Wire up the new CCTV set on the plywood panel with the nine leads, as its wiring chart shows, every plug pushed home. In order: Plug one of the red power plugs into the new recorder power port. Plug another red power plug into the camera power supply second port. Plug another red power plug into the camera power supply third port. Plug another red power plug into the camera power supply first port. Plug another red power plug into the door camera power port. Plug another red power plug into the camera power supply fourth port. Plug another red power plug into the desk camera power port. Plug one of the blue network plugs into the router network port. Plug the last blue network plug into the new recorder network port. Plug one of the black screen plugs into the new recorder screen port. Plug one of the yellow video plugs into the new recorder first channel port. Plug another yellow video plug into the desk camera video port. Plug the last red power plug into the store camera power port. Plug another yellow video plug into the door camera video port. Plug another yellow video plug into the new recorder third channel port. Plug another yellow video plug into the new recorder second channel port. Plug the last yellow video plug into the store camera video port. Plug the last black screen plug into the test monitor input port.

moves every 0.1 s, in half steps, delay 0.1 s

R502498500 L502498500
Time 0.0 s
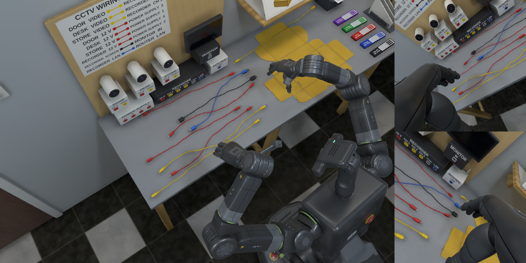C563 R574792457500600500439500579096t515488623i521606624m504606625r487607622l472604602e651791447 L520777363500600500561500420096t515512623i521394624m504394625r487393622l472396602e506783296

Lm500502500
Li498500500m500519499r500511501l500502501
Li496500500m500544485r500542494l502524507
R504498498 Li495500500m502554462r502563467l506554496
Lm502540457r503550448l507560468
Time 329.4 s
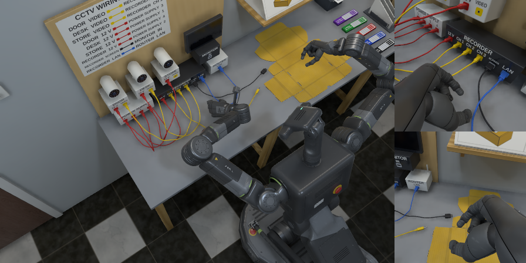C563 R607796487456588484466500594014t515526625i515567625m506543574r490540566l479539560e698803460 L510844466502570572600497500016t515475625i515432625m507456574r490460566l479461560e487787376

L554496496500536502500e497496490
L554498494500536502500e495498488
L554498494500536502500
L552498494500534502500
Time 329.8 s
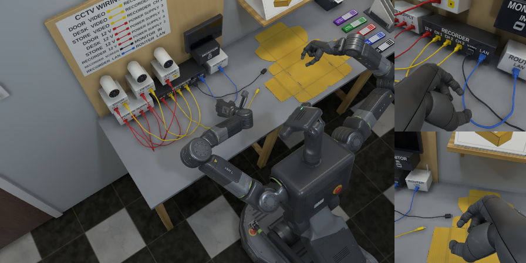C563 R607796487456588484466500594014t515526625i515567625m506543574r490540566l479539560e698802460 L522843465519570569597498474016t515475625i515432625m507456574r490460566l479461560e486786373

L546496494500530502500
L540498495500526502500
L530498496500520502500
L522498496500516500500
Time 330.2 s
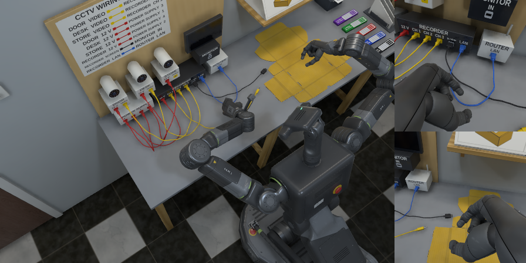C563 R607796487456588484466500594014t515526625i515567625m506543574r490540566l479539560e697803460 L532843465532571563589500455016t515475625i515432625m507456574r490460566l479461560e485786372

L512498497
hold
hold
hold
B500496499
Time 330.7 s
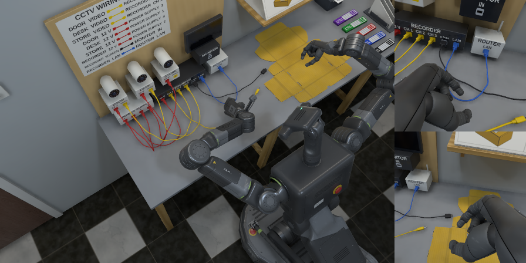C563 R607796487456588484466500594014t515526625i515567625m506543574r490540566l479539560e698803460 L534843465535571561587500451016t515475625i515432625m507456574r490460566l479461560e485786372

B500484498
B499470496
B499459495
B499456494
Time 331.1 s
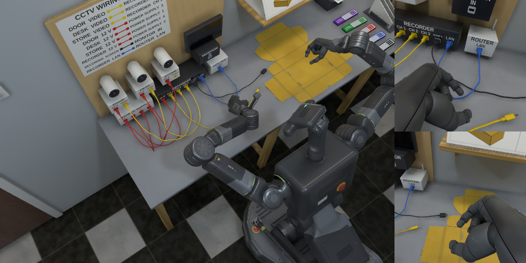C563 R614795491456588484466500594014t515526625i515567625m506543574r490540566l479539560e704803463 L542843470536570561587500450016t515475625i515432625m507456574r490460566l479461560e490786376

B499462495
L496498494 B499475497
hold
hold
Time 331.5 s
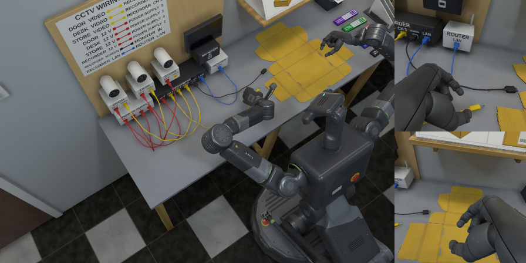C563 R630796500455588484468500595014t515526625i515567625m506543574r490540566l479539560e719803471 L557843479536571560586500449016t515475625i515432625m507456574r490460566l479461560e504786387

hold
hold
hold
hold
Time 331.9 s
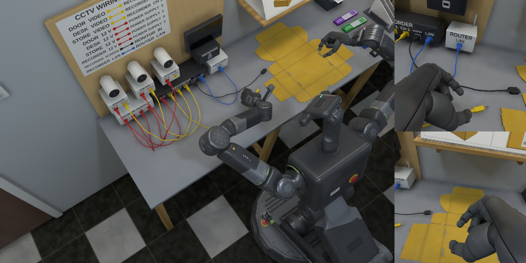C563 R628796499456588485468500595014t515526625i515567625m506543574r490540566l479539560e719803471 L555843478536571561586500449016t515475625i515432625m507456574r490460566l479461560e504786386

hold
hold
L498508498
R502498498 L500518498
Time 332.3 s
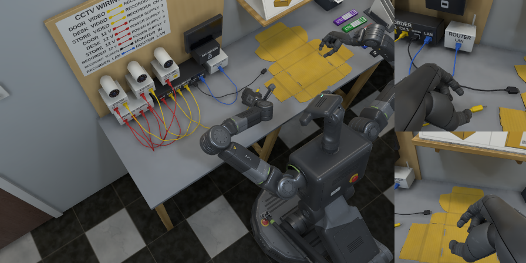C563 R628796499455588485468500595014t515526625i515567625m506543574r490540566l479539560e719803471 L556843478536571561586500449016t515475625i515432625m507456574r490460566l479461560e504786387

L500522498
L500518498
L500510498
hold
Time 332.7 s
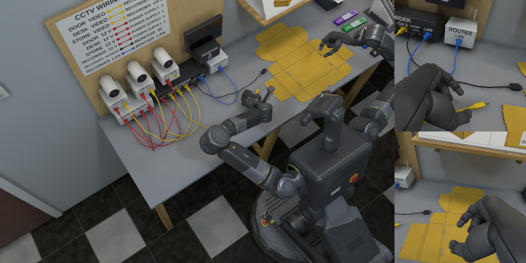C563 R629796499455588485468500595014t515526625i515567625m506543574r490540566l479539560e719803470 L556848478536571561586500449016t515475625i515432625m507456574r490460566l479461560e504789388

L500498496
hold
hold
L507508515496500502500
